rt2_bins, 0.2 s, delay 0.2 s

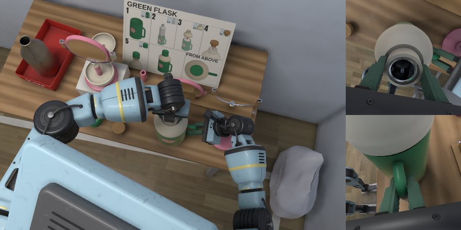R 515 -116 853, -6 72 -69, 100 8 0, 14. L 509 -36 980, 1 1 -100, 12 -99 -1, 55. Base. Camera 205 -124 2024, 28 7 -96, 25 -97 0

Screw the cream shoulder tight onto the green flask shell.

0 128 128 128 128 128 128 254 128 127 128 128 128 105 151 128 128 128
